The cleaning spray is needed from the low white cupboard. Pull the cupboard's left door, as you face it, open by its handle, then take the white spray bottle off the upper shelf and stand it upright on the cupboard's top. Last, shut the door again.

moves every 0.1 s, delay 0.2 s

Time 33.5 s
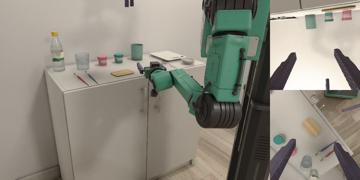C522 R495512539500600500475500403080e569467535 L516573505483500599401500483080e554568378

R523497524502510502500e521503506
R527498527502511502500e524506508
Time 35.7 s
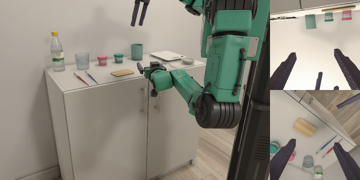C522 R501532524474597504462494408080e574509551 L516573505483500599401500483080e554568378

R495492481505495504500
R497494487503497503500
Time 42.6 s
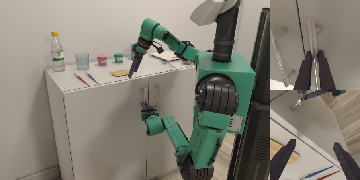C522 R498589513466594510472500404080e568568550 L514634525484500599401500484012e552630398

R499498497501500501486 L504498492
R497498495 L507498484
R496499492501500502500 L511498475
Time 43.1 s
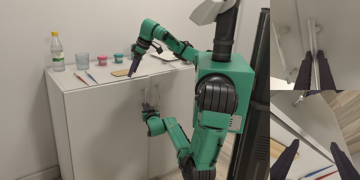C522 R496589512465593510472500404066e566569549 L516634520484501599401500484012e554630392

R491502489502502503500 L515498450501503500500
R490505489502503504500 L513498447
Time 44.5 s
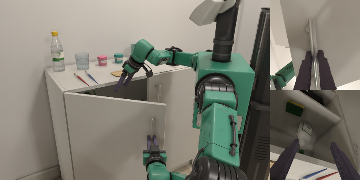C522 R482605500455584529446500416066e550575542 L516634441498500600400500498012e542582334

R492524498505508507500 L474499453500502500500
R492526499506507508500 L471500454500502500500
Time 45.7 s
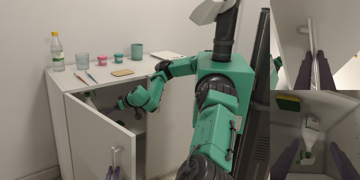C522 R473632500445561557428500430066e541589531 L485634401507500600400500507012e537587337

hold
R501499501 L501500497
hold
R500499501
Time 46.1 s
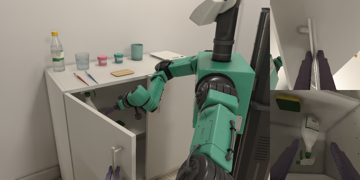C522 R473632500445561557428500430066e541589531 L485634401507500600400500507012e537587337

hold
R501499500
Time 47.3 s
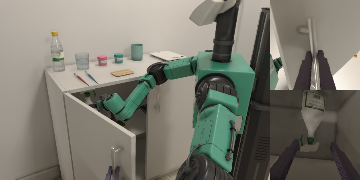C522 R450628513454536581413500451066e529589514 L485634400507500600400500507012e537587337

R488518544513500507500
R487517543510500506500
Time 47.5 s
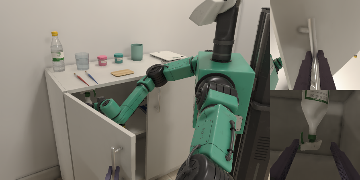C522 R446632522454524585412500453066e530591512 L485634401507500600400500507012e537587337

R483514537506500503500
R486508526502501501500
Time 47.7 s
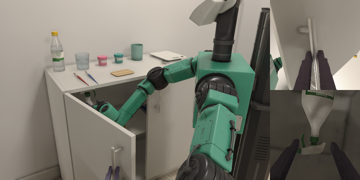C522 R443635531454515587412500453066e530595510 L485634401507500600400500507012e537587337

R493502512
hold
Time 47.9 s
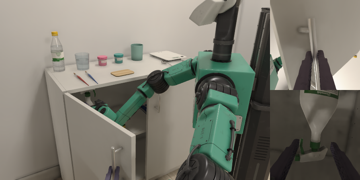C522 R440637537455513588411500454066e530597505 L485634401507500600400500507012e537587337

hold
hold
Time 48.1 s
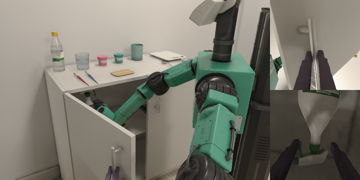C522 R439638538455513588411500454066e530597504 L484634400507500600400500507012e537587337

hold
hold
R502499500
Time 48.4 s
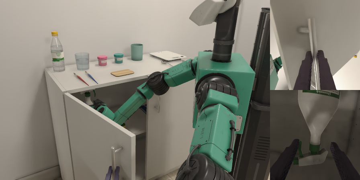C522 R439638538454513588411500454066e530597505 L485634401507500600400500507012e537587337

hold
hold
hold
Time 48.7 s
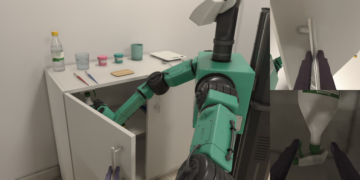C522 R439638538454513588411500454066e530597505 L485634401507500600400500507012e537587337

R493502515499495500500
R484505530498490499500
R482506534497490499500
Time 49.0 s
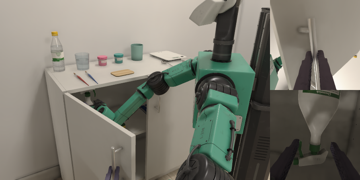C522 R439638538453514587412500453066e530597506 L485634401507500600400500507012e537587337

R483505529498491499500
R486505523498493499500e500506493
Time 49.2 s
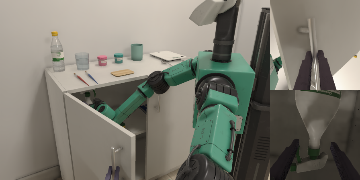C522 R435640546447515584415500447066e531597509 L485634401507500600400500507012e537587337

R489503517499495499500e499507486
R494500508e499505487
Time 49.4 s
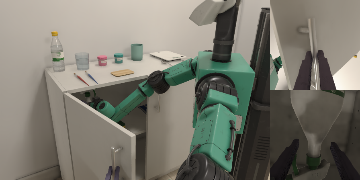C522 R431641552443517580419500442066e531598508 L485634401507500600400500507012e537587337

R498498502499499500500e500503494
R501498500e501501499
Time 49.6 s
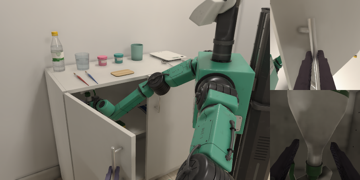C522 R429642555441517578420500440066e531599505 L485634401507500600400500507012e537587337

R503498500500500500460
R503498500500500500460
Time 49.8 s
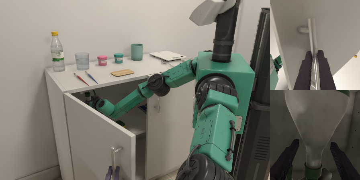C522 R428642555440518578421500439066e531600504 L485634401507500600400500507012e537587337

R502498500500500500460
R501498500500500500460
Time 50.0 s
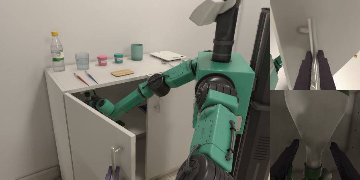C522 R428642555440518578421500439065e531599505 L485634400507500600400500507012e537587337

R502499500500500500490
R502499500500500500490
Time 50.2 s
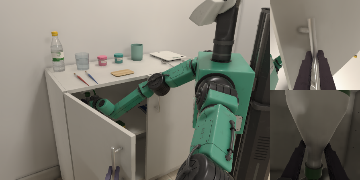C522 R428642555440518578421500439033e531599505 L485634401507500600400500507012e537587337

R502498500500500500490
R502492500
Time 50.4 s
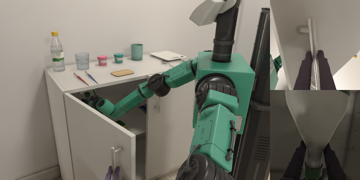C522 R428642555440518578421500439033e531600504 L485634401507500600400500507012e537587337

R502485500
R502484500
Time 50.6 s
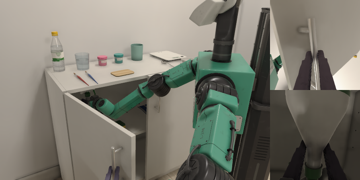C522 R428642555440518578421500439033e531598507 L484634400507500600400500507012e537587337

R502489500501500501490
R502493500501500501490 L502499498
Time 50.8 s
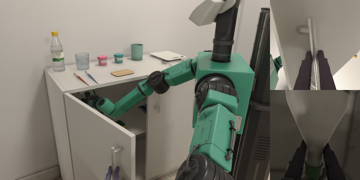C522 R428639555440519578421500439031e531595511 L484634400507500600400500507012e537587337

R501494500500500501490
hold
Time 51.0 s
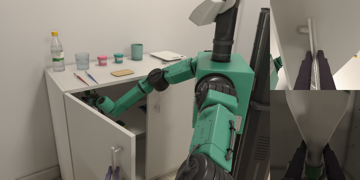C522 R428638555440518578421500439031e531595512 L484634400507500600400500507012e537587337

hold
hold
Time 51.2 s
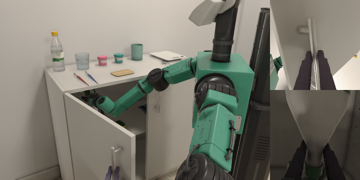C522 R428638555440519578421500439031e531595512 L484634400507500600400500507012e537586337

hold
R503496499
R503495498
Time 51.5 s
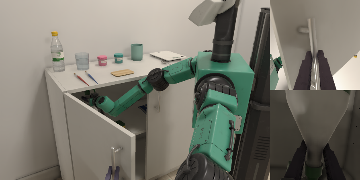C522 R428638555440518578421500439031e531595512 L484634400507500600400500507012e537586337

hold
hold
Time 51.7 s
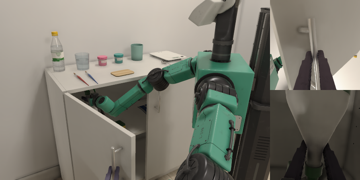C522 R428638555440519578421500439031e531594512 L484634400507500600400500507012e537586337

hold
hold
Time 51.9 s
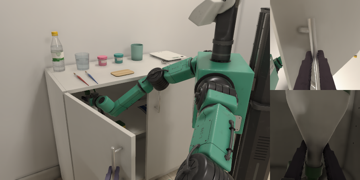C522 R428638555440518578421500439031e531594512 L484634400507500600400500507012e537586337

R506496484501499500500
R511495468501498500500
R513494456500497500500
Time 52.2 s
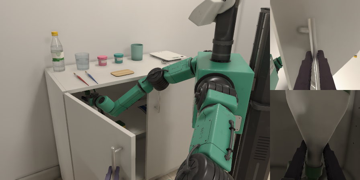C522 R428638555440518578421500439031e531594514 L484634400507500600400500507012e537586337

R514494452500497501500
R515494448500496501500e499496501
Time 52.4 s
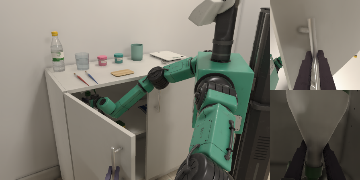C522 R431637546439518577422501437031e532592516 L484634400507500600400500507012e537587337

R516493447500496501500e497497497
R517492446500496501500e496500493
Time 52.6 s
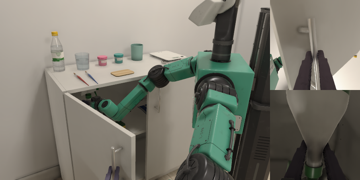C522 R434637536437518575424500435031e532592517 L484634400507500600400500507012e537587337

R518492446500496501500e496503491
R518491447500497501500e495503488
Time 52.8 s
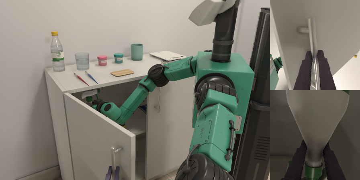C522 R437636525434518573426500433031e531591516 L484634400507500600400500507012e537586337

R519489447500497501500e494503485
R520487447500496501500e495503485
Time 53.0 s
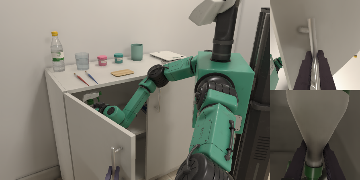C522 R441635513432518571428500431031e531592514 L484634400507500600400500507012e537587337

R522485449500496501500e495503485
R524482452500496501500e495502486
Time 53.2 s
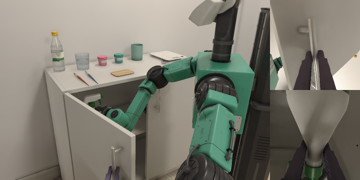C522 R445633502431518570429500429030e530592511 L484634400507500600400500507012e537586337

R525479456500497501500e495500486
R523478469500498501500e496498492
